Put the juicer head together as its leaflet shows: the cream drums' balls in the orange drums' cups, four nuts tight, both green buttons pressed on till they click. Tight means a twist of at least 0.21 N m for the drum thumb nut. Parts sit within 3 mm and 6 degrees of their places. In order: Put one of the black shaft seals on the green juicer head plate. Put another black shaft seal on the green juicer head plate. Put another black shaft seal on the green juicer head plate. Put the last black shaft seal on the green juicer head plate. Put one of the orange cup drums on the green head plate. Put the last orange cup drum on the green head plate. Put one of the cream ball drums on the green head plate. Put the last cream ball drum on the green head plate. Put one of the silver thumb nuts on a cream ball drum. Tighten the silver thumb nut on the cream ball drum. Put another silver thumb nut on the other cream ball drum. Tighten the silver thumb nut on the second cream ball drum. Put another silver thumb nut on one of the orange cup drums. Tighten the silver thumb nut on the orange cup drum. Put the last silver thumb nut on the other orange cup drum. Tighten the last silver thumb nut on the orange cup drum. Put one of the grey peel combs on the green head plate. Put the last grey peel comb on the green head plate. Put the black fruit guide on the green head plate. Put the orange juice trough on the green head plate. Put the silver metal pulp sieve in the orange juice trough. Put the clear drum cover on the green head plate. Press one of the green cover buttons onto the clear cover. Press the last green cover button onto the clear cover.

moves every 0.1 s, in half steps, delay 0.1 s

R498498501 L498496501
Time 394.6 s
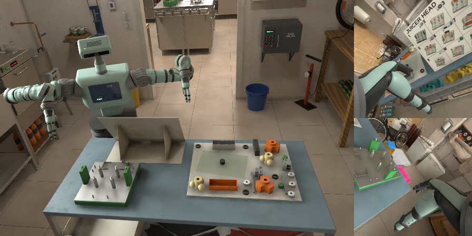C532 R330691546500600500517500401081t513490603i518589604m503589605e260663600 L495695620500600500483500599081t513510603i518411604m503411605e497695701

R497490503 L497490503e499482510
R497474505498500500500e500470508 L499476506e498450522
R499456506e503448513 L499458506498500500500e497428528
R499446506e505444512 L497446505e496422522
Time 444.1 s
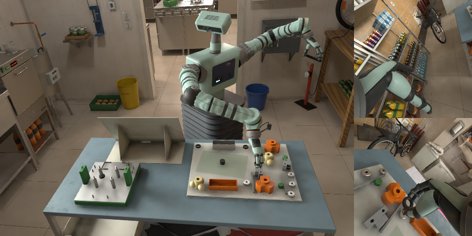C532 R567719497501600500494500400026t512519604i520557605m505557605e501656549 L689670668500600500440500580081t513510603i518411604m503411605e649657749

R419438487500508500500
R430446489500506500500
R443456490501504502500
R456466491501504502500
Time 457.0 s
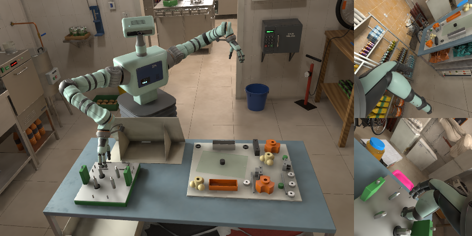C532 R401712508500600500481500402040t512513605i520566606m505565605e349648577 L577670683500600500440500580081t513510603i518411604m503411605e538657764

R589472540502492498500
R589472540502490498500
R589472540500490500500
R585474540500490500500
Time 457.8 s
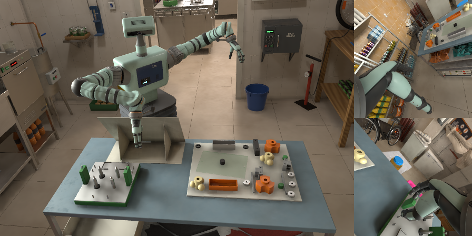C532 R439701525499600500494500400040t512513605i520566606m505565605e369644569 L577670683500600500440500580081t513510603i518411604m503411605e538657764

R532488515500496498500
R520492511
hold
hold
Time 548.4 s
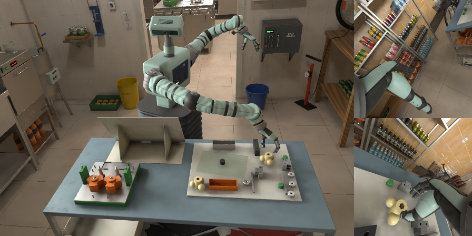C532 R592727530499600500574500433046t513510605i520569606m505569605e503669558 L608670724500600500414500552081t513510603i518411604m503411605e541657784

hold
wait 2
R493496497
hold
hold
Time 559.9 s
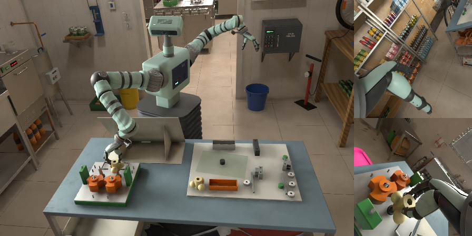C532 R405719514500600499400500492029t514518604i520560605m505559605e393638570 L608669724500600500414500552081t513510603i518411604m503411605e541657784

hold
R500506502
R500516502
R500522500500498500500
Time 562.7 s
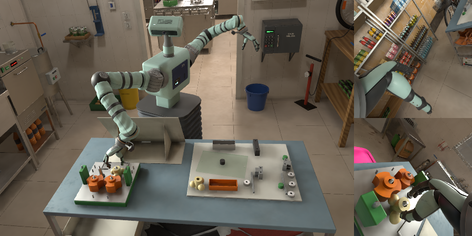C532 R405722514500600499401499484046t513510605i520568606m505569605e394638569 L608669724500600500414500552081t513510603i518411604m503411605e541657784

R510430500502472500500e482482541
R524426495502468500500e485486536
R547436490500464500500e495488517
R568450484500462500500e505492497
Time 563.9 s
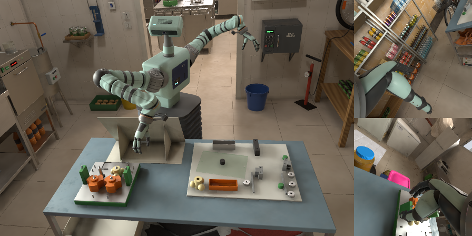C532 R446695506500600499443499418046t513510605i520568606m505569605e398634567 L608670724500600500414500552081t513510603i518411604m503411605e541657784

R586476480500464498500e531512463
R586476482500462498500
R586476482500462500500
R586476482500462498500
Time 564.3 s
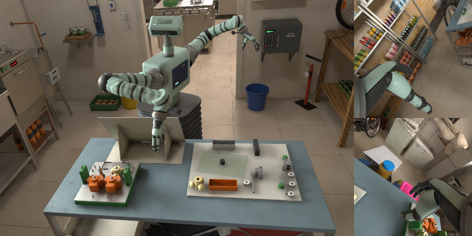C532 R466690502499600500469499405046t513510605i520568606m505569605e405636558 L608670724500600500414500552081t513510603i518411604m503411605e541657784

R586476482500462498500
R586474482500462498500
R586476482500462498500
R584482483500462498500
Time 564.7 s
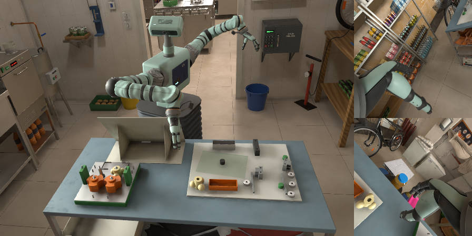C532 R485685498500600500497500400046t513510605i520568606m505569605e415639551 L608670724500600500414500552081t513510603i518411604m503411605e541657784

R576506484498462498500
R565534487498462498500
R537562492500462498500
R511580496500464498500
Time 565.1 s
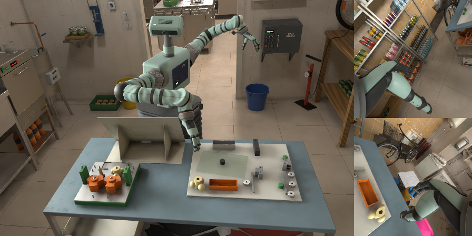C532 R502690495500600500526500404046t513510605i520568606m505569605e425643545 L608670724500600500414500552081t513510603i518411604m503411605e541657784

R498582500500466498500
R494578501500468498500
R494568501500472498500
R496556501500476500500
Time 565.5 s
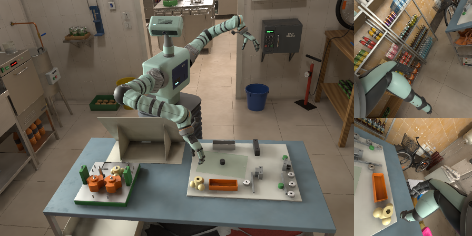C532 R502705494500600500548500412046t513510605i520568606m505569605e424646544 L608669724500600500414500552081t513510603i518411604m503411605e541657784

R496544501500482500500
R496536501500486498500e505504497
R496538501500492498500
R496542503500496500500
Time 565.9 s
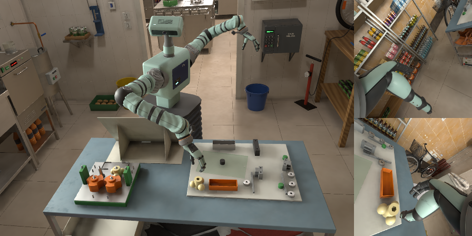C532 R502718494500600500561500421046t513510605i520568606m505569605e425648543 L608670724500600500414500552081t513510603i518411604m503411605e541657784

R496540503
R498532500
R498520500
R498508500
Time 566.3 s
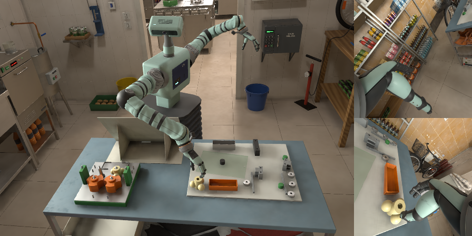C532 R502726494500600500562500421046t513510605i520568606m505569605e427651542 L608670724500600500414500552081t513510603i518411604m503411605e541657784

hold
hold
hold
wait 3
R498512502
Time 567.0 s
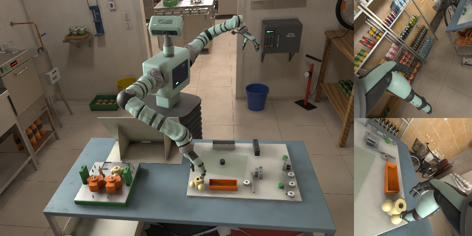C532 R502727494500600500562500421046t513510605i520568606m505569605e427651542 L608670724500600500414500552081t513510603i518411604m503411605e541657784

R499526504500498500500
R498532502
R498530500500498498500
R498524502
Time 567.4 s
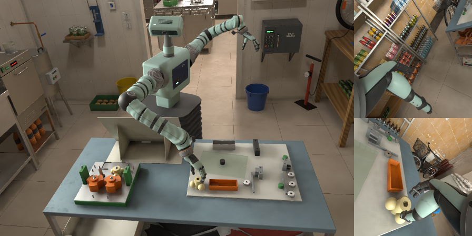C532 R502733494500600500562500422046t513510605i520568606m505569605e428654541 L608670724500600500414500552081t513510603i518411604m503411605e541657784

R498514502
R496506501
hold
hold
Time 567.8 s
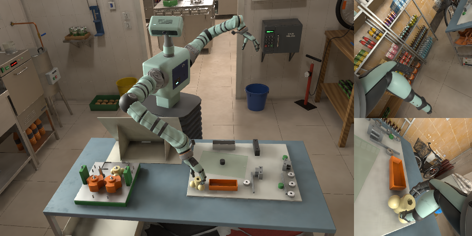C532 R502736494500600500563500422046t513510605i520568606m505569605e429656540 L608670724500600500414500552081t513510603i518411604m503411605e541657784

Rt500504500i500497500m500497500
Rt500506500i500495500m500495500
Rm500495500
Rt500505500i500495500m500495500
Rt500504500i500494500m500495500
Rt500504500i500494500m500495500
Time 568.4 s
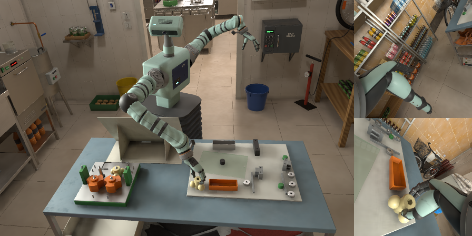C532 R502736494500600500563500422035t513515605i520563606m505563605e429656540 L608670724500600500414500552081t513510603i518411604m503411605e541657784

Rt500501500i500499500m500495500
Rt500505499i499497499m500498499
Rt501514497i499493498m500495498
Rt502523494i498488497m500491497
hold
Rt502522494i499488497m499490497
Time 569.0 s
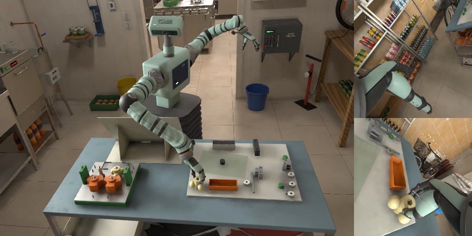C532 R502736494500600500563500422029t513518604i520560605m505560605e429656540 L608670724500600500414500552081t513510603i518411604m503411605e541657784

hold
R498490502t502523493
R498484502i498487497m500490496
R498480500m500489496
R498476500t502524493
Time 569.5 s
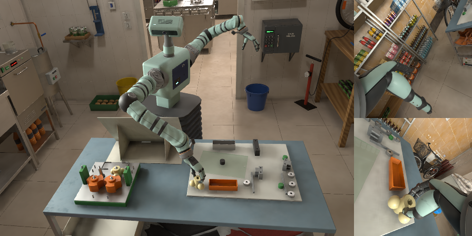C532 R502735495500600500563500422028t513518604i521560605m505559605e429655541 L608670724500600500414500552081t513510603i518411604m503411605e541657784

R498474502t502524492
R500474502
R500482502
hold
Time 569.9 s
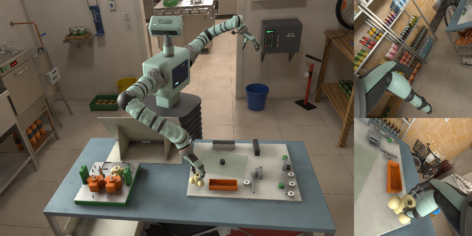C532 R502730495500600500563500422028t512519604i520560605m505559605e428653541 L608670724500600500414500552081t513510603i518411604m503411605e541657784

hold
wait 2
R500474502
R503448505500504500500
R508430509500506500500
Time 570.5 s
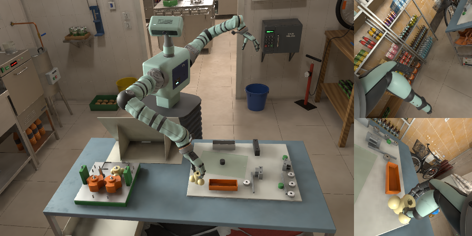C532 R502726495500600500562500422028t512519604i520560606m505559605e427652542 L608670724500600500414500552081t513510603i518411604m503411605e541657784

R512418508500506498500
R512414508500506498500
R512416510500506500500
R510428508500504500500
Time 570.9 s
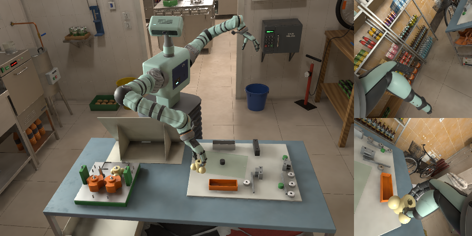C532 R505709496501600500558499419028t512519604i520560606m505559605e425647544 L608670724500600500414500552081t513510603i518411604m503411605e541657784

R507440507500504498500
R507452505
R503466504500502500500
R500480502
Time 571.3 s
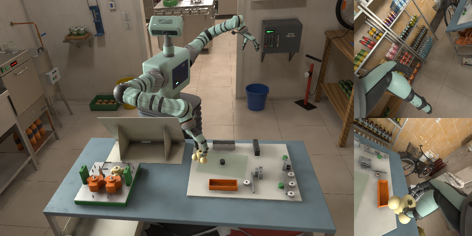C532 R507699497502600499556499417028t512519604i520560606m505559605e424644544 L608670724500600500414500552081t513510603i518411604m503411605e541657784

hold
hold
hold
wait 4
B497500495
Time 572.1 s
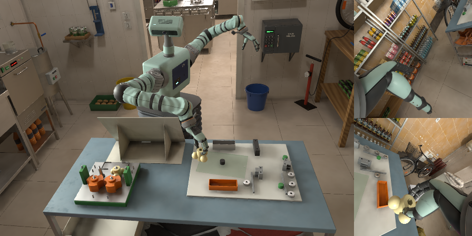C532 R507697497502600500556499417028t512519604i520560606m505559605e424644544 L608670724500600500414500552081t513510603i518411604m503411605e541657784

B490499482
B482499465
B475499450
B470499442
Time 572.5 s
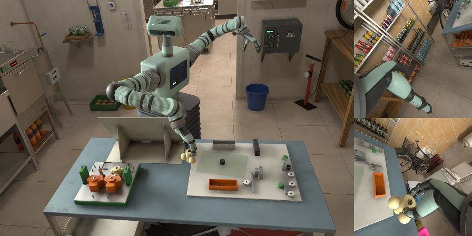C532 R490697497501600500549499413028t512519604i520560606m505559605e413644549 L608670716500600500419500558081t513510603i518411604m503411605e544657782

R493496504 B469499441
B473499448
B480499461
B489499479
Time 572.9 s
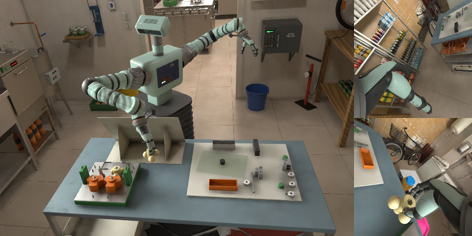C532 R448696504502600499535498406028t512519604i520560606m505559605e383644567 L600669700501600500429501571081t513510603i518411604m503411605e551657774

B495498488
Rt503524493i498486496 B493494480
B487489463
B481485449
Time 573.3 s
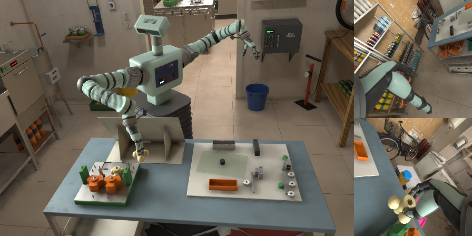C532 R436697505501600499528499404028t513518604i520559605m505559605e372644574 L601671691499600500434500575081t513510603i518411604m503411605e553657770

B478483442
B478483442
B481485449
B486489463
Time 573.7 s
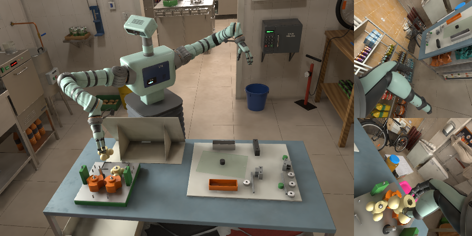C532 R391697514502600499511498401028t513518604i520559605m505559605e344644591 L585669669501600499448501585081t513510603i518411604m503411605e555657755

B493494480
hold
hold
hold
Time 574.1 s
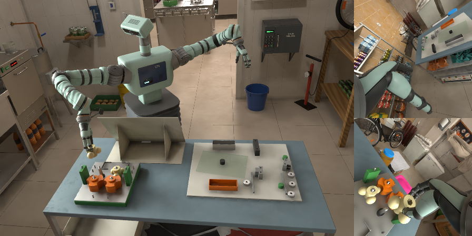C532 R381697517501600499506499400028t513518604i520559605m505559605e333644600 L583670662500600500452500588081t513510603i518411604m503411605e556657747

hold
hold
E504500
E523500
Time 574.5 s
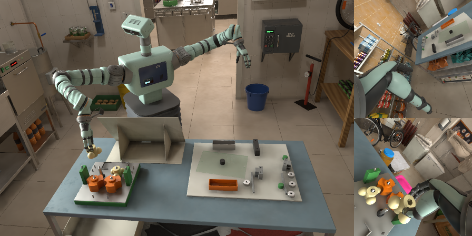C532 R381697517501600499506499400028t513518604i520559605m505559605e334644600 L583670662500600500452500588081t513510603i518411604m503411605e556657747

E553500
E587500
E614500
E628500
